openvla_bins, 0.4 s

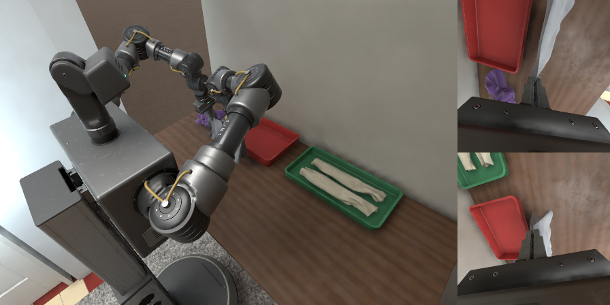R 48 -84 1067, 24 60 76, -69 66 -30, 4. L -82 -171 1176, 23 60 76, -69 66 -31, 4. Base. Camera 1755, -9 -72 -68

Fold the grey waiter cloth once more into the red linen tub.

126 130 126 128 128 128 14 126 130 127 128 130 128 0 130 128 128
